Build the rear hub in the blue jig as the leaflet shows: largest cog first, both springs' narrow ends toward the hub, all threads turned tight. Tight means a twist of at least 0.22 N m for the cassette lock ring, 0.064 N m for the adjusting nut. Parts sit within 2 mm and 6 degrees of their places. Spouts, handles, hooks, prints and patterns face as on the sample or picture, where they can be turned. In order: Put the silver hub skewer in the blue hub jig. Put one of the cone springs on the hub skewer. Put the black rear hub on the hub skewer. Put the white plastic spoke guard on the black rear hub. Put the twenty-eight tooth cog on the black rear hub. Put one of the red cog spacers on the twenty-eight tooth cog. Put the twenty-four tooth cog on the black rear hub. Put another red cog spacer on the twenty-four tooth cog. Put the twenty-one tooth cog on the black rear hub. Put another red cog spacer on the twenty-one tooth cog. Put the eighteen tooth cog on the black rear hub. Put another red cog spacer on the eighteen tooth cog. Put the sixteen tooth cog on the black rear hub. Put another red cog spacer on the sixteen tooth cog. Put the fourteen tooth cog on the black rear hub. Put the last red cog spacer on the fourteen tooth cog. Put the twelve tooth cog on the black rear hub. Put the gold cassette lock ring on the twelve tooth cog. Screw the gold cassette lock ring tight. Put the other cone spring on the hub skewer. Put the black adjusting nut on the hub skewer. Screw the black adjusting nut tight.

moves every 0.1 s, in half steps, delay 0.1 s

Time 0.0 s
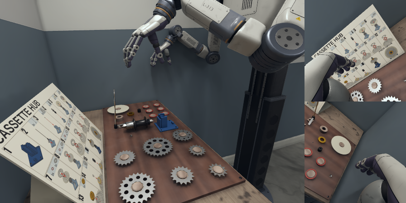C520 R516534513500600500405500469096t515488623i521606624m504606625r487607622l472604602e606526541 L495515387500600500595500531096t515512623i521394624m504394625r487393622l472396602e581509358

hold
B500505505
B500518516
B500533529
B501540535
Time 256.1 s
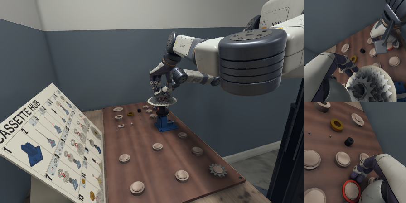C520 R510592470499600501407498538046t515516624i523577626m506577625r490540566l478539559e602557507 L511551422497600498558500419070t515496625i524411625m506411626r491460566l478461559e543511322

Rt500504500i500494500m500495500 L483436457502502499500
Rt500504500i500494500m500495500 L483470423502504499500
Rt500501500i500494500m500495500 L494508396502504499500
Rt500502500i500498500m500499500 L514534389503504500500
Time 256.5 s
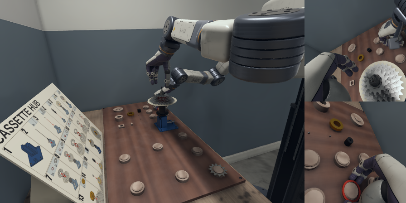C520 R510592470498600500407498538038t515518625i524571626m506572626r490540566l478539559e602557507 L508541412497600498557500418070t515496625i524411625m506411626r491460566l478461559e545505316

Rt500505499i500498499r500500498l501500499 L533546397503506500500
Rm500500499r500500497l501500498 L547552406502506499500
Rt501506499i500497499m500497499 L553556411502506499500
Rr500501498l500501498 L559560414
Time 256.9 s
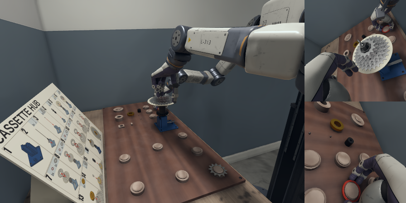C520 R510592470499600501407498538038t515519624i524571626m506572625r490540564l479539558e602557507 L514550391497600500554502416070t515496625i524411625m506411626r491460566l478461559e559507297

L560562416502504499500
L560560419502504499500
L561560418502504499500
L563560419502504499500
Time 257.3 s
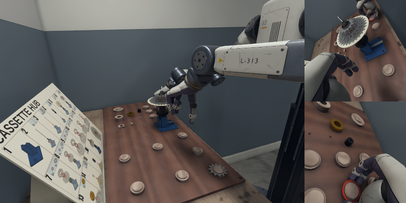C520 R510592470499600501407498538037t515519624i524571625m506571625r490541562l479540556e602557508 L526563374497600502551503414069t515496625i524411625m506411626r491460566l478461559e577507282

R500494500 L563560419502506499500
R500484500 L563562419
R499466490500496500500 L560560422502504499500
R499446477500490500500e478486505 L560562422502504499500
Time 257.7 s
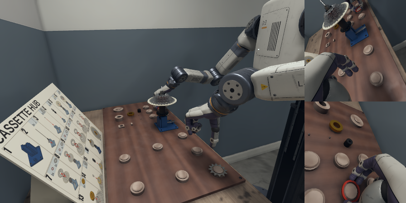C520 R510590470499600501407499537037t515519624i524571625m506571625r490541562l479540556e602557508 L539575358497600503549504413069t515496625i524411625m506411626r491460566l478461559e594501273

R499426459500480500500e466480503 L548558436
R499410446500474500500 L531556459500502500500
R500406438500470500500 L513542481
R499404436500470500500
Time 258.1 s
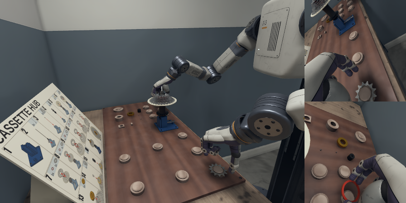C520 R510574461498600500403498524037t515519624i524571625m506571625r490541562l479540556e596554508 L547586347498600504547505412069t515496625i524411625m506411626r491460566l478461559e603495270

R499406433499470498500 L500506500
R500406432499468498500
R501410429500468500500
R500414425500468500500
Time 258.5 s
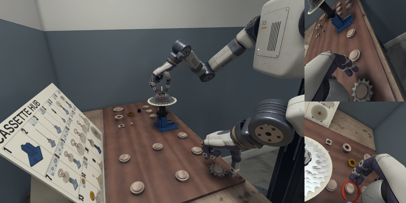C520 R510555448498600500400498502037t515519624i524571625m506571625r490541562l479540556e584548503 L548588347498600504547504412069t515496625i524411625m506411626r491460566l478461559e603496270

R499422415500466500500
R500436409500464500500e443460454
R500468409500466500500
R500514422500474500500
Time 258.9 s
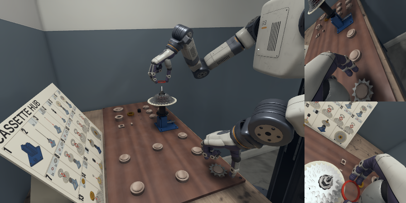C520 R510540430498600500402498478037t515519624i524571625m506571625r490541562l479540556e572541495 L548588346498600504547504412069t515496625i524411625m506411626r491460566l478461559e603496270

R499548446499484498500
R501558476
R501544494
R500522503498500501500
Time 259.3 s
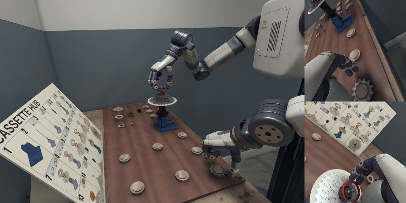C520 R510549421499600500405499469037t515519624i524571625m506571625r490541562l479540556e571542489 L548588346498600504547504412069t515496625i524411625m506411626r491460566l478461559e603496270

hold
hold
R500500500
L500502500t500497500i500504500m500504500
R500502500503500500500 L500510500
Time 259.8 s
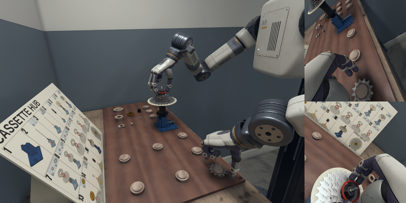C520 R510550421499600499405498469037t515519624i524571625m506571625r490541562l479540556e573544490 L548588346498600504547504412069t515496625i524411625m506411626r491460566l478461559e603496270

R499504498504500499500 L501518502t500497500
R500506497506500498500 L501524502
R500508497505500496500 L501522502t500497500i500502500m500502499r499499498l501500499
R500508497503500497500 L500514500t500499500i500501500r499500500l501500500
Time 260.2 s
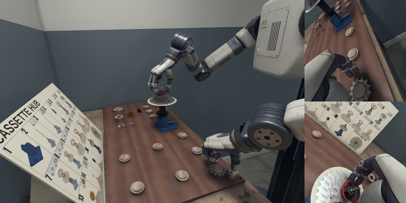C520 R509551421499600502405500469037t515519624i524571625m506571625r490541562l479540556e572543489 L548591347498600504547504412063t515493625i524415625m506415626r491460566l478461559e601498271

R500508500502500499500 Lt500498500i500502500r500500499l500500499
R500504500 Lt500500499i500499500m500499500r500500501l500500501
hold
Lt500501500i500499500
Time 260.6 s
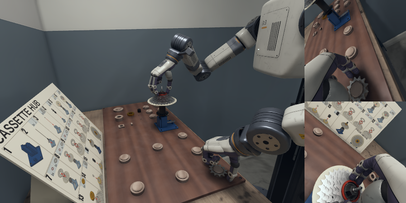C520 R510552421500600503405501469037t515519624i524571625m506571625r490541562l479540556e572543489 L548593347498600504547504412059t515491625i524416625m506416625r490460565l479461559e601499271

L500500500
hold
Rt500502500i500498500m500499500
Rt500501500i500501500m500500501
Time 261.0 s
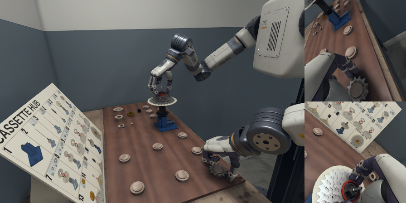C520 R510552421500600503405501469037t515519624i524570625m506571625r490541562l479540556e572543489 L548592347498600504547504412061t515492624i524415625m506415625r490460566l479461560e601499271

Rt500498500i500502500m500502500
Rt500496500i500505500m500504500
Rt500492500i500511500m500511499r500500501l500500501
Rt500494500i500511500m500509500r500500502
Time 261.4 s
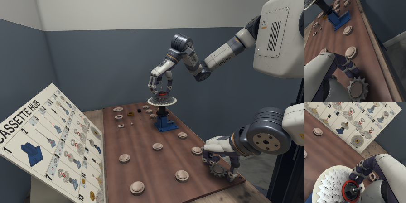C520 R510552421500600503405501469041t515517624i524573625m506573626r490541562l479540556e572543489 L548592347498600504547504412061t515492624i524415625m506415625r490460566l479461560e601499271

Rt500498500i499507500l500499502
Ri499501500m500501500r500500502l501499502
Rl500500501
Rr500499501l500500501
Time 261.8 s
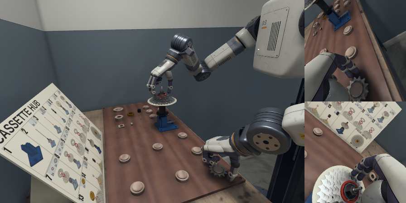C520 R510553421501600503405501469055t515512624i523582626m506581625r490541565l478540559e572543489 L548592347498600504547504412061t515492624i524415625m506415625r490460566l479461560e601499271

Ri500499500r500499501l500500501
R500498500 Lt500495500i500505500m500505500
R500484500
R498466501 Li500505500m500505500
R491448508500502500500e474466503 Lt500496500i500505500m500505500
R480442517500504500500e467448517 Lt500496500i500505500m500505500
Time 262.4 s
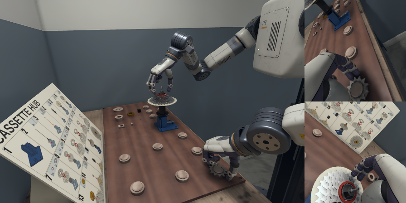C520 R509549421500600503405501469054t515512625i523581626m506581625r490540566l478539560e571542488 L548592347498600504547504412052t515487624i524420625m506420625r490460566l479461560e601499271

R457470539500508500500e479456528 Lt500496500i500505500m500505500
R435510557500512500500e497480528 Lt500501500i500505500m500499500
R424540566500516500500 Lt500499500i500501500m500501500
R424550566498516501500 Lt500496500m500502500r500500499l500500499
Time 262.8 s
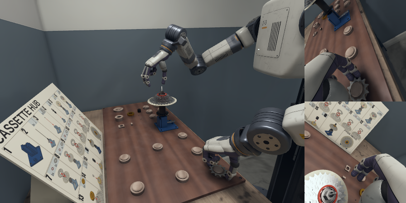C520 R502544428501600503404501473054t515512625i523581626m506581625r490540566l478539560e567535493 L548592347498600504547504412048t515487625i524425626m506423625r490460566l479461560e601499271

R429558562498516501500 Lt501494500r500500497l500500498
R432562559498516501500 Li499501500l501500497
R435568557498516501500 Li499502499m500503499r500500497
R437572555498516501500 Lt500496499
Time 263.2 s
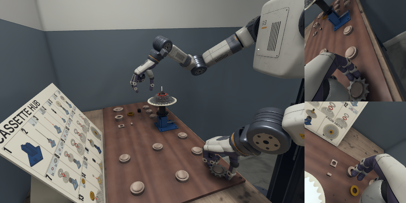C520 R487555440501600502401502484054t515512625i523581626m506581625r490540566l478539560e568536495 L548592347498600504547504412047t515486625i524424626m506422626r490460564l478461558e601499271

R440576553498516501500 Lr500499499l500499499
R442578549500514503500
R446578545500514503500
R452574540498514501500
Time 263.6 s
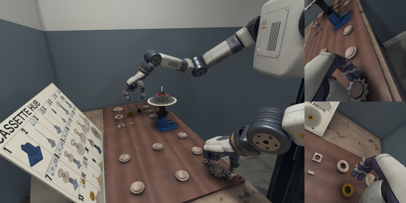C520 R475570451501600501400501495054t515512625i523581626m506581625r490540566l478539560e569538493 L548592347498600504547504412047t515486624i523425625m506423625r490459562l479460556e601499271

R463562534498512501500
R474546522500508503500
R485524513500504503500
hold
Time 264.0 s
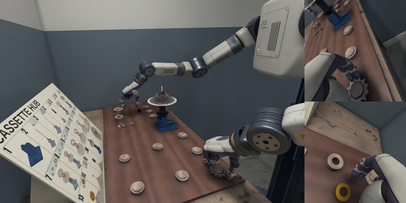C520 R467582458501600500400501503054t515512625i523581626m506581625r490540566l478539560e568538489 L548593347498600504547504412047t515486624i523425625m506423625r490459562l479460556e601499271

hold
hold
hold
Rt500499500i500501500m500499500 Lt499496500
Rt500494501i499507501m499488495
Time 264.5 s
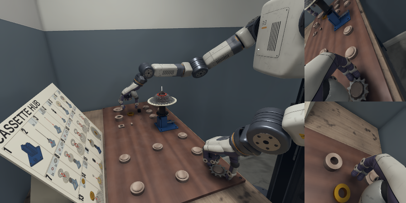C520 R466583459500600500400500504054t515512625i523581626m506581625r490540566l478539560e568538489 L548592347498600504547504412047t515486624i523425625m506423625r490459562l479460556e601499271

Rt500486501i496516501m499471479
Rt500480499i494520499m500466460
Rt500482498i494516497m501477458
Ri495508497m501491475
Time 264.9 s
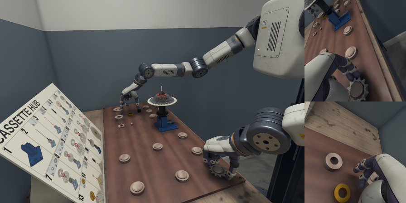C520 R466583459500600500400500504061t515499625i520598626m505552603r490540566l478539560e568538489 L548592347498600504547504412047t514486624i523425625m506423625r490459562l479460556e601499271

hold
Rm500500495
Rm500500496
Ri500503499
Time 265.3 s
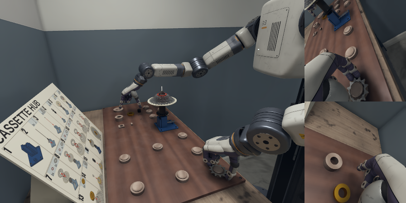C520 R466583459500600500400500504070t515488623i515603625m506544577r490540566l478539560e568538489 L548592347498600504547504412047t514486624i523425625m506423625r490459562l479460556e601499271

hold
hold
R496496508t500515501i500488501
R494492518t500517499i500488501 L500498500
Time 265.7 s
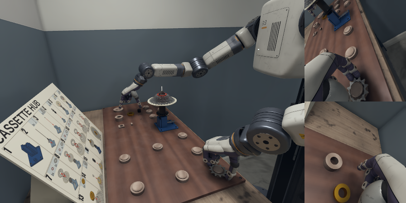C520 R466583459500600500400500504071t515488623i515604624m506544575r490540566l478539560e568538489 L548592347498600504547504412047t514486624i523425625m506423625r490459562l479460556e601499271

R492488525t500515497i500488499 L500488500
R492488525t500505499i500496499 L498476504
R492486525t500503502i500495501m500500498r500500498l501500498 L490458522
R494488524t500501498i500497496m500500499r500501500l501500500 L479444544
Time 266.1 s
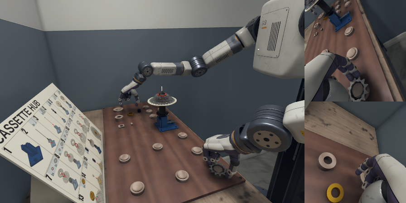C520 R465581463500600500400500504046t515506622i515590624m506544575r490540566l478539560e567537490 L548590347498600504547504412047t514486624i523425625m506423625r490459562l479460556e602498271

R492488522t500502501i500496500m500500499r500500499l500500499 L469430562
R492490522m500500498r500500498l500500499 L463424575
R494494515t500499498i500501498m500500501r500500501l500500501 L460422580e441520520
Rt500503497i500498499m500500501r500500501l500500501 L460422580e434520524
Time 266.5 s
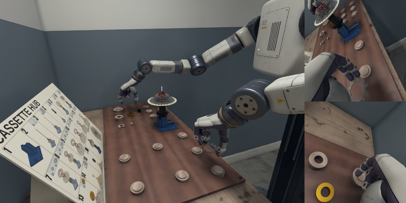C520 R463579467500600500400500503043t515507623i515586624m506544573r490540565l479539558e567535492 L542577358498600504547504412047t514486624i523425625m506423625r490459562l479460556e597500272

Ri500499499m500500499r500500499l500500499 L457420580
Rt497499499i500502499m500500501r500500501l500500501 L460422580
R499498498i500502498r500500501l500500501 L459422581
Rt499497500 L460428583498498501500
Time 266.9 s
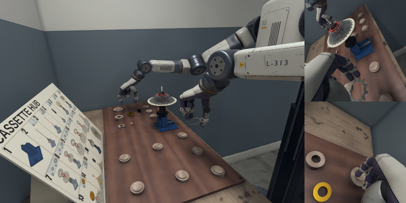C520 R463579468500600500400500504040t515509620i515585623m506544573r490540565l479539558e567535492 L534561374498600503547504412047t514486624i523425625m506423625r490459562l479460556e582504278

R500500500t499499500 L455432587
L453436591
L453446594501500502500
Rt501500500 L451454598e415496589
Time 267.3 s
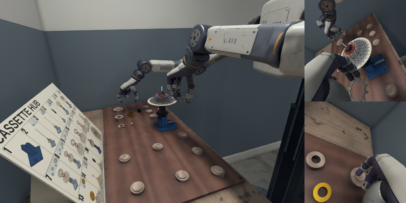C520 R463578468500600500400500504044t513507620i515587621m506543574r490540566l478539560e567535492 L525547392497600503548504412047t514486624i523425625m506423625r490459562l479460556e564507291

Rt503500500 L451468601e422492594
L451484601
L457514588
L464540572
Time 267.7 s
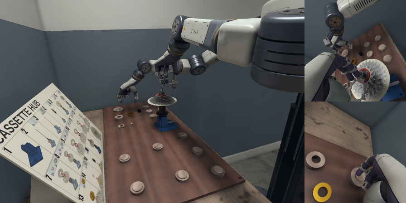C520 R463578468500600500400500504043t515507620i515587621m506543574r490540566l478539560e567535492 L516540412497600503547504412047t514486624i523425625m506423625r490459562l479460556e548506310

L479556541
L493554514
L500536497
hold
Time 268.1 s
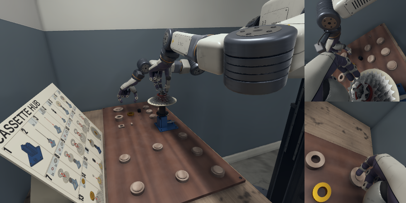C520 R463579468500600500400500504043t515507620i515587621m506543574r490540566l478539560e567535492 L511549422497600503547504412047t514486624i523425625m506423625r490459562l479460556e544511319

hold
hold
hold
hold
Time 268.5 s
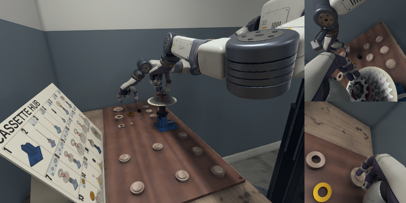C520 R463578468500600500400500504043t515507620i515587621m506543574r490540566l478539560e567535492 L511551422497600503548504412047t514486624i523425625m506423625r490459562l479460556e545512319

L500500500498498501500
L501502502497498503500
L500502503498498504500
L500502503498498504500
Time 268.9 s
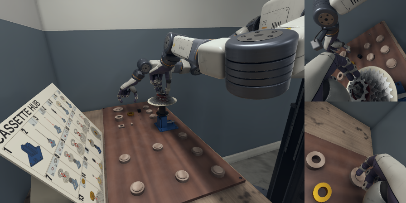C520 R463578468500600500400500504043t515507620i515587621m506543574r490540566l478539560e567535492 L511551422496600502548504413047t514486624i523425625m506423625r490459562l479460556e545512319

L501502502498496504500
L501502502
L500502500497498503500
L500504500497498503500
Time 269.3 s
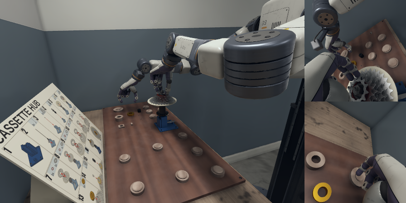C520 R463578468500600500400500504043t515507620i515587621m506543574r490540566l478539560e567535492 L511551422493600501550504413047t514486624i523425625m506423625r490459562l479460556e544512320

L501502502497496503500
L501502502498496504500
hold
L500504500497498503500
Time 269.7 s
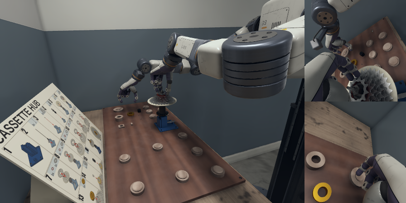C520 R463578468500600500400500504043t515507620i515587621m506543574r490540566l478539560e567535492 L511552422491600499552504415047t514486624i523425625m506423625r490459562l479460556e544512321

L500506500
L501508502
hold
L500502500
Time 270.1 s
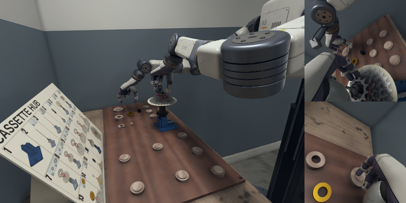C520 R463578468500600500400500504043t515507620i515587621m506543574r490540566l478539560e567535492 L511553422490599498552503415047t514486624i523425625m506423625r490459562l479460556e544512321

hold
hold
Lt501498500i500501500m500501500
Lt500499500i500500501m500500501
Lt500502500i500498500m500498500
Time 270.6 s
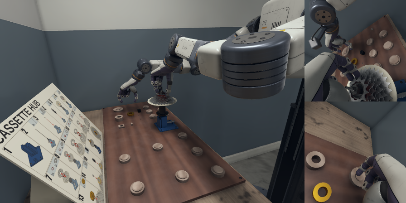C520 R463578468500600500400500504043t515507620i515587621m506543574r490540566l478539560e567535492 L511553422490599498552503415048t514487624i523425625m506423625r490459562l479460556e544513321

Lt500504500i500496500m500495500
Lt500507500i500491500m500493500r500500501l500500501
Lm500494500r500500502l500500502
Lt501502500r500501503
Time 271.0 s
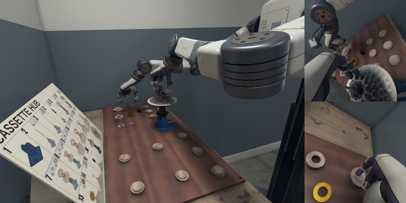C520 R463579468500600500400500504043t515507620i515587621m506543574r490540566l478539560e567535492 L511553422490599498552503415059t514492624i524418625m506417625r490459562l478460556e544513321

Lt501499500r500500502
Lr500500502l500500501
Lr500500501
Lt500499500l500501501
R502506493t500504494i500495493 L500490500
R506516482t500505492 L500472500
